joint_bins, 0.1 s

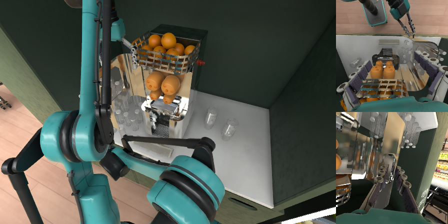R joints -62 34 130 -61 39 67, 507 418 454, 85 43 -31, -45 89 0, 21. L joints 12 27 52 0 90 -12, 544 290 708, 0 0 -100, 0 100 0, 116. Torso joints 472. Camera 54 17 1013, 68 11 -73, 17 -99 0

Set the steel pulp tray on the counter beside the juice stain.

127 121 129 130 133 129 45 128 128 128 128 128 128 255 128
